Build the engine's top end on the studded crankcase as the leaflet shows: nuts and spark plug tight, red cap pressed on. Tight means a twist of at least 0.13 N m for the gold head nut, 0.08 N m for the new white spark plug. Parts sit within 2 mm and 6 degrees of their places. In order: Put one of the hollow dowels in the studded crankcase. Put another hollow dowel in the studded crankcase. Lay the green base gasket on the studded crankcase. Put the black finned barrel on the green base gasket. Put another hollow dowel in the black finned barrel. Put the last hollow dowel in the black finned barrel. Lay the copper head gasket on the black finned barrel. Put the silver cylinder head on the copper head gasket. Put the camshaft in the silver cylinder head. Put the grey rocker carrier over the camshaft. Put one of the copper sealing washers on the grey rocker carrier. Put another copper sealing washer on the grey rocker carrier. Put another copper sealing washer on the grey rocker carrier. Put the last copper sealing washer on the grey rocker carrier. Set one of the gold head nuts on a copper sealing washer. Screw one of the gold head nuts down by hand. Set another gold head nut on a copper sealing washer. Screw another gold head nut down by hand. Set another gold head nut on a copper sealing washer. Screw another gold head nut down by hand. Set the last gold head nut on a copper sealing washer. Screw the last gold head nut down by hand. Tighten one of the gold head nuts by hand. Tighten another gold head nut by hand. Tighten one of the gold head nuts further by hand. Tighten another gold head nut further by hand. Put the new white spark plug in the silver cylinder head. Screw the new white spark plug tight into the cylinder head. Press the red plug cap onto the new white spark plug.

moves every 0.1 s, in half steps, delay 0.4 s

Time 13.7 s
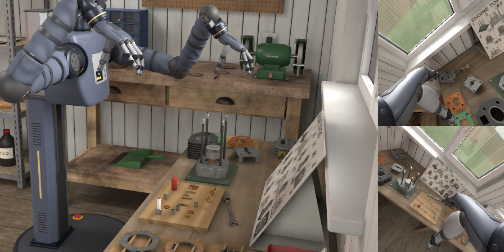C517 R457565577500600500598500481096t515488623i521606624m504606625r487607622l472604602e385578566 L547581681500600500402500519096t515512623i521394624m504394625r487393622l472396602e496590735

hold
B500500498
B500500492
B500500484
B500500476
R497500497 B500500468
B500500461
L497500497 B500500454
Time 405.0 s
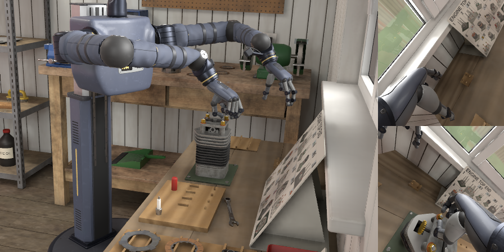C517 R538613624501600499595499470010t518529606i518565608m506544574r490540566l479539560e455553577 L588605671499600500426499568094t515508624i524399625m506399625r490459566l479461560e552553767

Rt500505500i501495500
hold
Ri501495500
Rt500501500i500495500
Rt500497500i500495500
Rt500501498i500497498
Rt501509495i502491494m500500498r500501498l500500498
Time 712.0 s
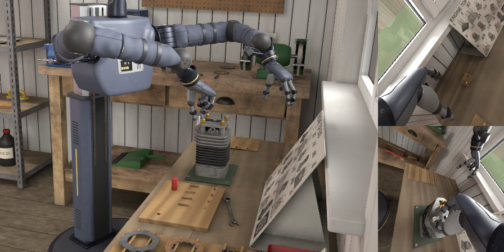C517 R515610622500600500564500577004t516533624i516559625m506545563r490542556l478542551e434549566 L588605671499600500426499568094t515508624i524399625m506399625r490459566l479461560e552554766

R499502501500398500500
R500500500497396500500
R499500499497404500500e569498554
R499500499499440501500
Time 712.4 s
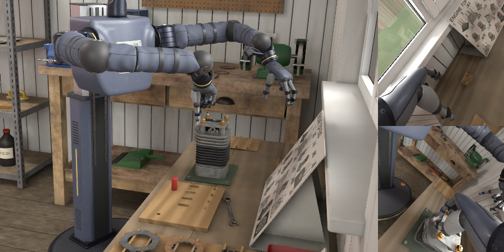C517 R515610623500600501497499600003t516533624i516559625m506545563r490542556l478542551e448557573 L588605671499600500426499568094t515508624i524399625m506399625r490459566l479461560e552554766

hold
Rt499500500i500500499
hold
Rt499502501i499503501m500499512r500498510l501497509
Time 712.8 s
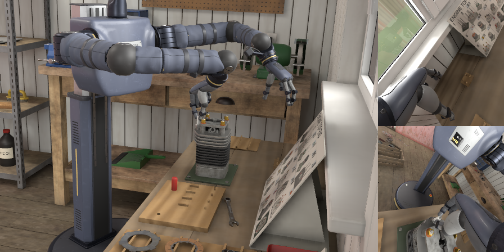C517 R515610623500600501432499573003t516534624i516558625m506545563r490542556l478542551e462558583 L589605671499600500426499568094t515508624i524399625m506399625r490459566l479461560e552553766

Rt499503501i499505502
hold
Rt500501500i500499500
Rt500506498i501493498m500500499r500501500l500500499
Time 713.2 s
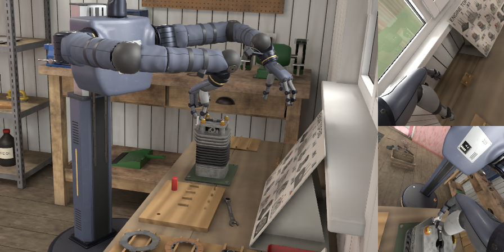C517 R515610622500600500429499571003t515534624i516558624m506545563r490542556l478542551e462558583 L588605671499600500426499568094t515508624i524399625m506399625r490459566l479461560e552554766

Rt501511496i502488496m500500497r500500497l501500497
R500502503500506500500t501514495i502487495
R499500501500544500500m500500497r500500497l501501497
R499500501499584499500m500500497r500500497l501500497e441498452
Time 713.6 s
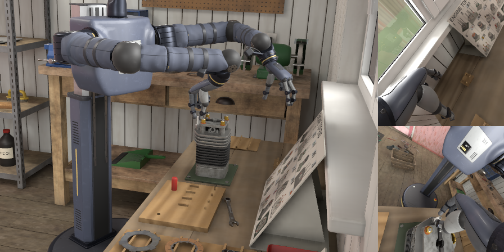C517 R515610622500600500429500571002t515535625i515561626m506544574r490540566l479539560e462558583 L588605671499600500426499568094t515508624i524399625m506399625r490459566l479461560e552554766

R499500501501600499500i502490497m500500497
R500500500501602499500m500500497r500500497l500500498e418490448
R500500500500602500500m500500497r500501497l500500498
R501500501500602500500e422468464
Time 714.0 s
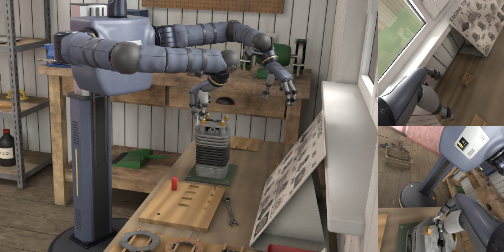C517 R515610622499600500448500585000t515537624i516557624m506544571r490540563l479539556e456558578 L589605671499600500426499568094t515508624i524399625m506399625r490459566l479461560e552554766

R501500501501594499500t504512496m500500497r500501498l500501498
R501500499501586499500e450436490
R501500499501578499500
R501500499501568499500m500501498r500501498l500501499
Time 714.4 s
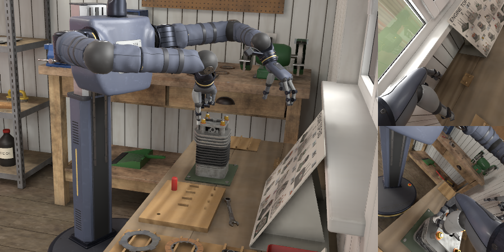C517 R515610622499600499523501597000t514538624i517557625m506544567r490540559l479539553e439553568 L588605671499600500426499568094t515508624i524399625m506399625r490459566l479461560e552553766

R501500499500560500500
R500500500500558500500e502452515
R500500500500560500500m500500499r499502499l500501500e503494503
R500500500500562500500e507532493
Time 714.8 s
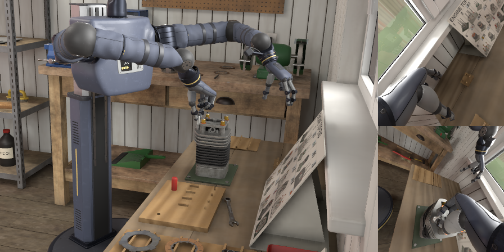C517 R515610623500600500576500565000t515538624i517557625m506544565r490541558l479540552e431539568 L588605671499600500426499568094t515508624i524399625m506399625r490459566l479461560e552553766

R500500497500566500500
R500500497500576500500
R501500499499590501500
R501500499500598500500
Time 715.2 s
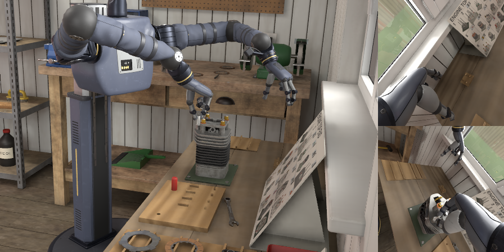C517 R515610623500600500597500525000t514538624i517557625m506545563r490543556l478542551e432537569 L588605671499600500426499568094t515508624i524399625m506399625r490459566l479461560e552554766

R500500497499602499500e583492548
R500500497499604501500
R500500497499604501500e581502559
R499500499499604501500
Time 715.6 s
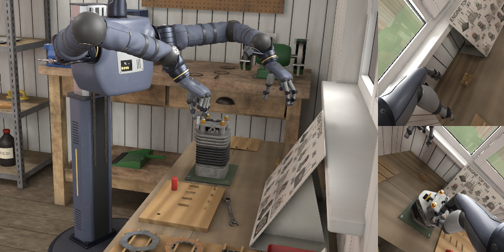C517 R515610623499600501593501464000t515538624i517558625m507545563r489543556l478542551e443538573 L588605671499600500426499568094t515508624i524399625m506399625r490459566l479461560e552554766

R499500499499604501500e564514555
R497500497499602501500e551492557
R497500497499602501500t504513496e541470562
R496500499499576501500e525470547
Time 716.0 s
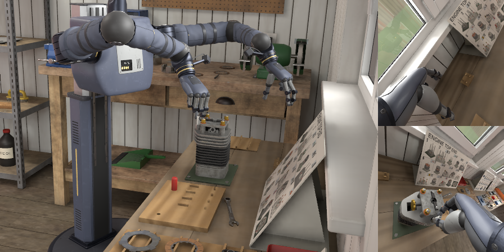C517 R515610623500600501540501408000t516538624i517557625m507545563r489543556l478542551e460538585 L589605671499600500426499568094t515508624i524399625m506399625r490459566l479461560e552554766

R496498499500532500500t507514495
hold
R496500499500500500500
hold
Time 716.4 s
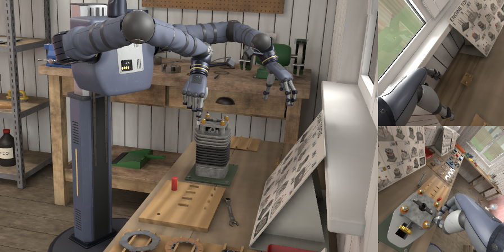C517 R515610623500600500465500406000t513537624i517556625m507545563r489543556l478542551e470535597 L589605671499600500426499568094t515508624i524399625m506399625r490459566l479461560e552553766

Rt507513496i500491497
Rt503506498i500496498
Rt500499500i501500500
Rt500498500i501501500
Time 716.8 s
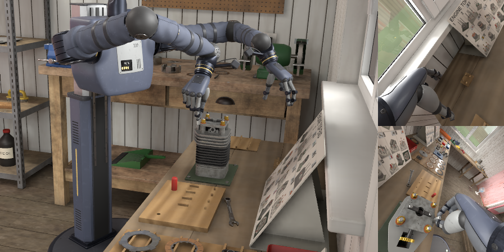C517 R515610623500600500458500409000t514537624i517556625m507545563r489543556l478542551e470534598 L588605671499600500426499568094t515508624i524399625m506399625r490459566l479461560e552553766

Rt500498500i500502500
hold
hold
Ri500499500
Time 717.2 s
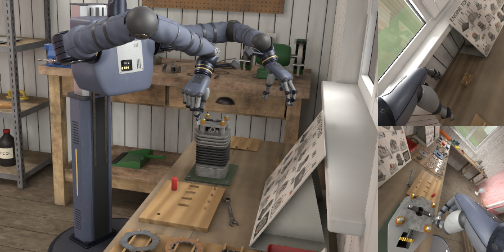C517 R515610623500600500458500409001t513535624i517557625m507545563r489543556l478542551e470534598 L588605671499600500426499568094t515508624i524399625m506399625r490459566l479461560e552553766

Ri500499500
R500500500500474500500
R500500500500434500500
R499498499501410499500e464474471
R497498500501404499500
R497500500500404500500
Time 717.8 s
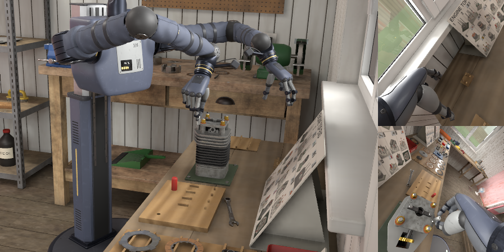C517 R515610622500600500461500408003t513534624i517558625m507545563r489543556l478542551e469534597 L588605671499600500426499568094t515508624i524399625m506399625r490459566l479461560e552553766

R500500500500404500500e441486452
R500500500500402500500
R499498501500402500500e425502443
R500500500500404500500
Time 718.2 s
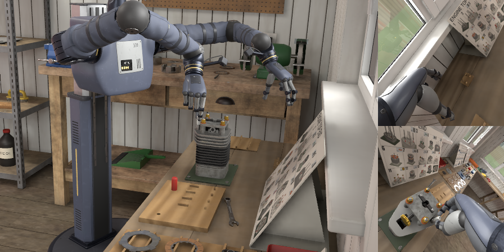C517 R515610622500600500527500404003t513534624i517558625m507545563r489543556l478542551e460529589 L588605671499600500426499568094t515508624i524399625m506399625r490459566l479461560e552553766

R500500500503404500500e424510453
R499500501503410500500
R499500501500422500500e455494481
R499502499500430500500e473482497
